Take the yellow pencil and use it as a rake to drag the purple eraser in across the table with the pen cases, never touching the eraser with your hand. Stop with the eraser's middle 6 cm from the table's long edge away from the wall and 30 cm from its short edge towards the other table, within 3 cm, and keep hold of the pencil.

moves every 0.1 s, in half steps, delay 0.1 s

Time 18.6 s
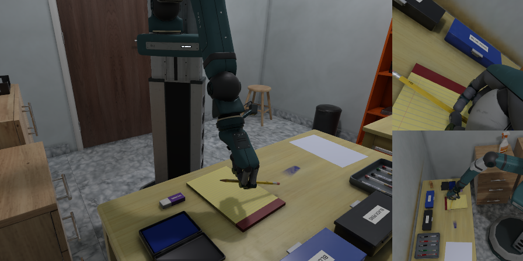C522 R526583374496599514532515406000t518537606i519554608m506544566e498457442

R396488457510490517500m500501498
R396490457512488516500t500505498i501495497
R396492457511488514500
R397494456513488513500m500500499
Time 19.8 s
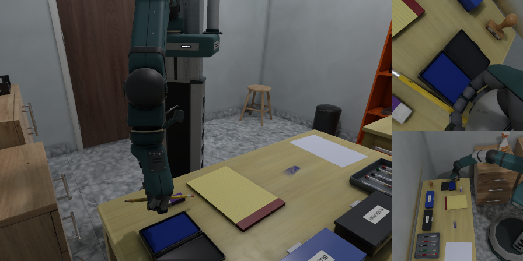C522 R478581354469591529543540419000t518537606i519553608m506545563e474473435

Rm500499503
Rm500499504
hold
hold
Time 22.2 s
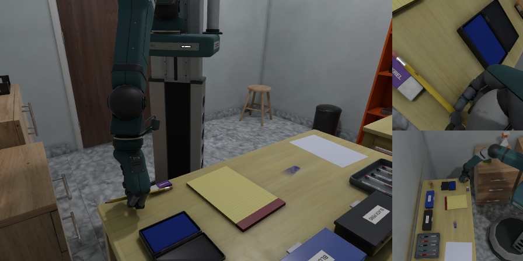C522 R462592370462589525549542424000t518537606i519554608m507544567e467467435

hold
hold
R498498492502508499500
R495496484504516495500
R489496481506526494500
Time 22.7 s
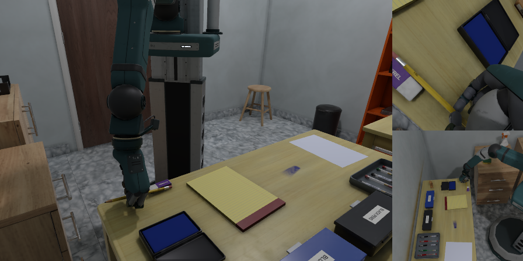C522 R461592371462589526548543423000t518537606i519554608m507544567e466467435

R482496485508532493500
R477496493508534493500
R477494497508536493500
R479496503508536493500
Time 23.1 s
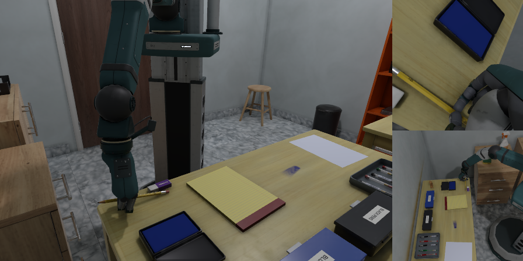C522 R458591368474589538532545416000t518537606i519554608m507544567e464471435

R477496509508536493500
R477496512506536494500
R480496514507536496500
R481498518509536495500
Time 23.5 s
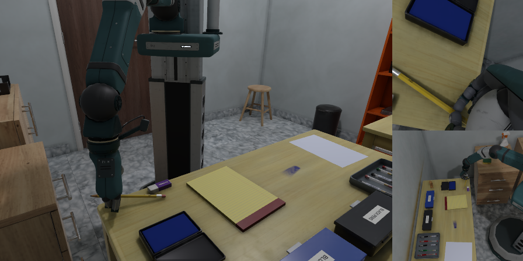C522 R454590369490587548510548413000t518537606i519554608m507544567e460472435

R481500523509536495500
R483502526509536495500
R487502529508536498500
R488502530508536498500
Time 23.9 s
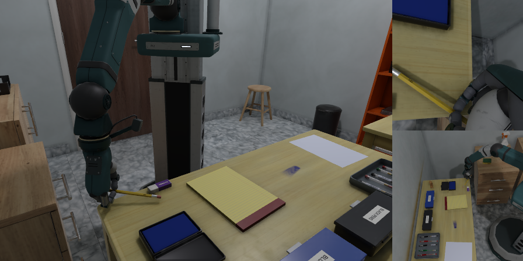C522 R451590374507584553489554416000t518537606i519554608m507544567e457471436

R489502532508536498500
R490504534510536497500
R494506536511536498500
R496506537509536499500
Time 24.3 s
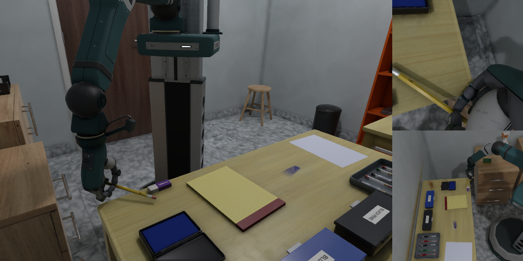C522 R449591381523581554468559426000t518537606i519554608m507544567e454468437

R500506539509536499500
R503508540509536499500
R506510541510536501500
R507510540510536501500
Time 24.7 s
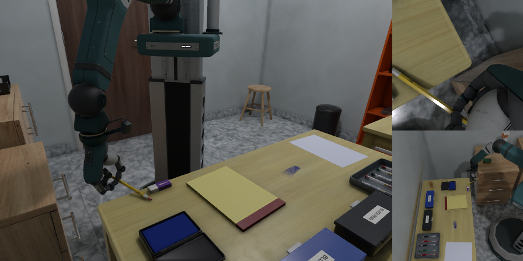C522 R450592389539577551451564441000t518537606i519554608m507544567e453465437

R510510541510534501500
R511510535510530501500
R512508528508524502500
R516504523505514501500
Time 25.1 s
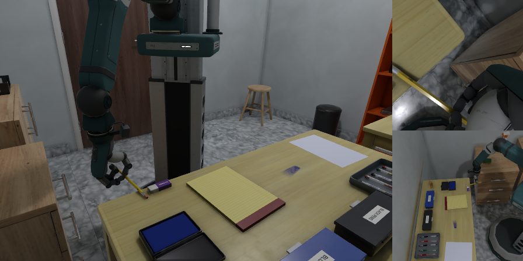C522 R452594398550574545438567460000t518537606i519554608m507544567e452463438

R518502519503506501500
R520500514500500500500
R519500512500494500500
R519500512500488500500
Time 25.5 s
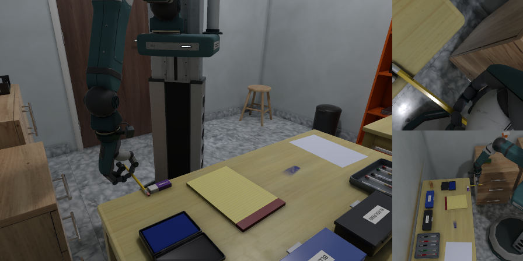C522 R456595402553573543435567465000t518537606i519554608m507544567e454461438

R520500514499486498500
R527500519
R531500521500496500500
R535500524
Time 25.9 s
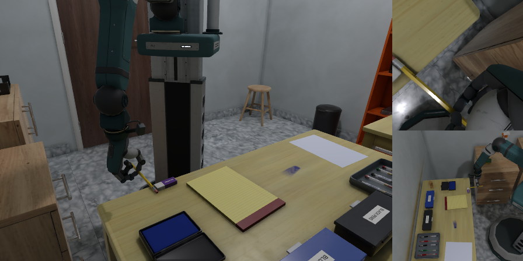C522 R461595405550573546438567460000t518537606i519554608m507544567e457459437

R532500523498500501500
R531500521
R527500519
R524500516
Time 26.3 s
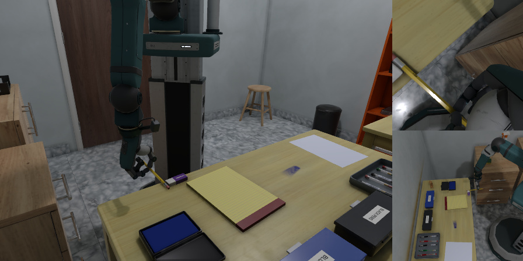C522 R468595410549574546437567459000t518537606i519554608m507544567e462457437

R518500515500500500500
R513500511
R510500508
hold
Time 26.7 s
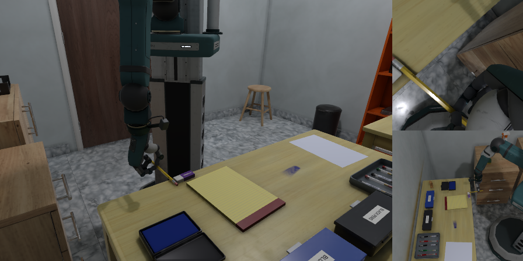C522 R472595413548574546437566459000t518537606i519554608m507544567e465455438

hold
hold
R511498510500502500500
R523498519498506501500
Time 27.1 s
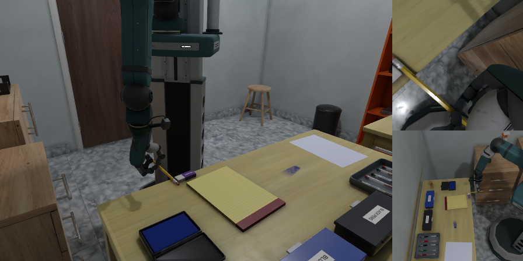C522 R473595413548574546437566459000t518537606i519554608m507544567e465455438

R532500527498508501500
R536500530499508503500
R537500527
R536500525498502501500
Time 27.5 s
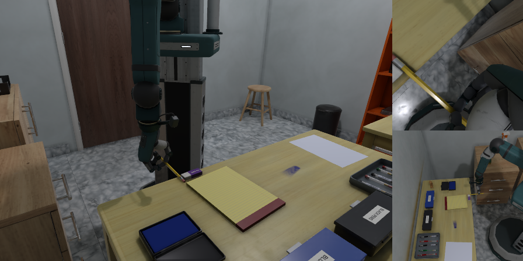C522 R479595418550575543434565462000t518537606i519554608m507544567e470453438

R533500525
R532498523
R534498522500500500500
R534500522
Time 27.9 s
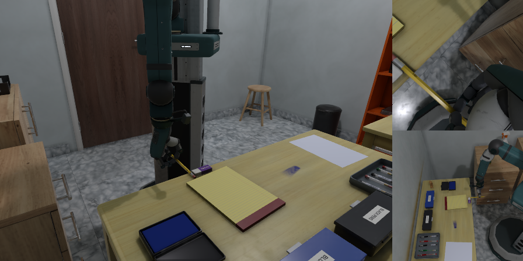C522 R486595423549576542433564462000t518537606i519554608m507544567e476451439

R531500521500500500500
R527500521
R522500517500500500500
R519500512
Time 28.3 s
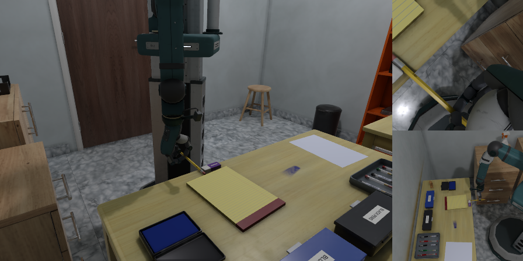C522 R493595428549577542433563462000t518537606i519554608m507544567e482450440

R512500509500500500500
R509500507
R505500504
hold
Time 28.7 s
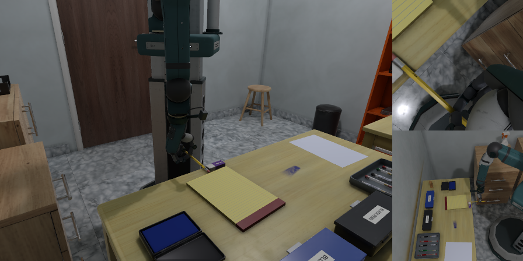C522 R496595430548577542433563462000t518537606i519554608m507544567e485450440

hold
hold
R510500506
R522500513
R529498518498498501500
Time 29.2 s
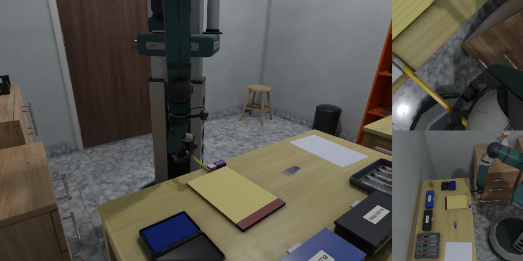C522 R497595431548577542433563462000t518537606i519554608m507544567e486450441

R531498521
R531500521
R531500521
R533500525
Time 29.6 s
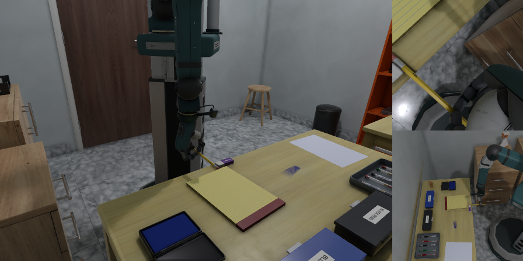C522 R503595434548578541433562460000t518537606i519554608m507544567e492449442

R534500526498502501500
R538500529498508501500
R543500533499514503500
R546500535499518503500
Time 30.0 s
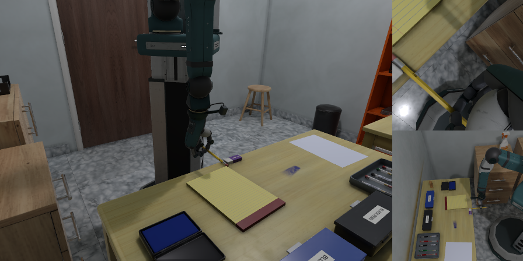C522 R512595440548579539431561461000t518537606i519554608m507544567e500448445

R548500534498520504500
R550500533499520503500
R551498531499518503500
R551498528499518503500
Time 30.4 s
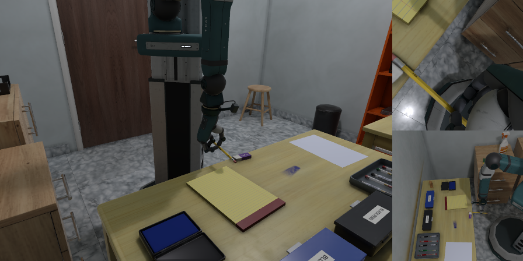C522 R523595447551580531425559471000t518537606i519554608m507544567e511448451

R552500525499518503500
R550500522499518503500
R548500518499514503500
R543498514499508503500
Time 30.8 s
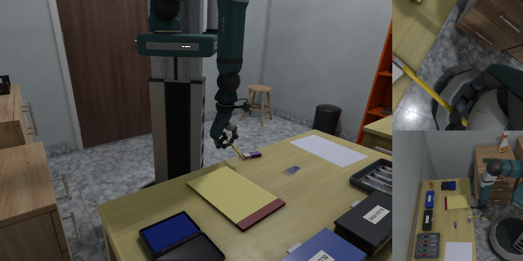C522 R534595453553582524420557481000t518537606i519554608m507544567e521448458

R541498511502502503500
R540498509
R540496509502498503500
R537496508503498505500
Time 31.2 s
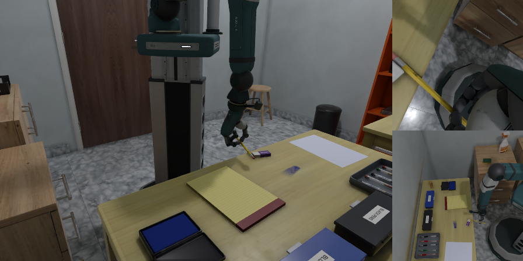C522 R542595455552583522418555484000t518537606i519554608m507544567e528448464

R537494508503500505500
R536494506503500505500
R535496507503500505500
R527498507503498505500
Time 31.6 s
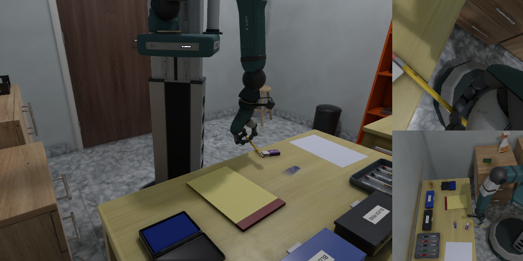C522 R551594457548584524416552485000t518537606i519554608m507544567e532449468

R521498504
R515498503501500502500
R511498503
R505498501
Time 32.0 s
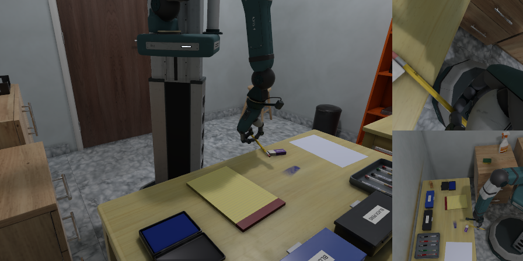C522 R557593459546585525415550485000t518537606i519554608m507544567e534450471

R502500499
hold
hold
R494498497500506500500
R485492495498512501500
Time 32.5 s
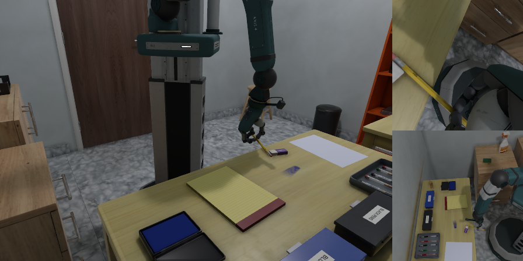C522 R558593459545585525414550485000t518537606i519554608m507544567e535450471

R479478492498512501500
R479466492500510500500t501501500i501497498m500500501
R485464495500508500500
R494470497
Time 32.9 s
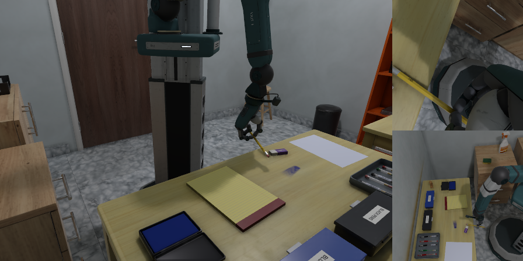C522 R554589457547586521413549492000t518537606i519554608m507544567e532446470

R497484499
R500494500
hold
hold
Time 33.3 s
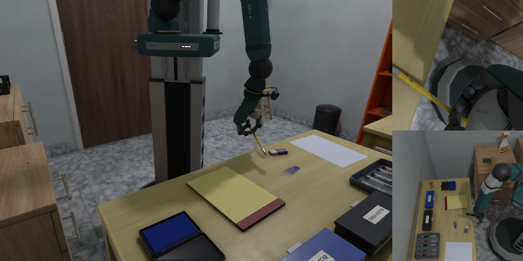C522 R553585457547586520413549494000t519537606i519553608m507544568e530442471

hold
hold
hold
hold
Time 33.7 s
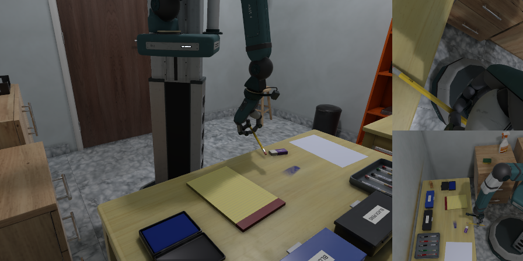C522 R553585457547586520413549494000t519537606i519553608m507544568e530442471

hold
hold
hold
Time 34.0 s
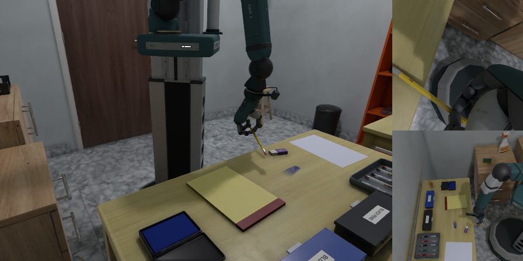C522 R553585457547586520413549493000t519537606i519553608m507544568e530442471

hold
hold
hold
hold
hold
hold
hold
hold
hold
hold
hold
hold
hold
hold
hold
hold
hold
Rt500503499i500498499
done
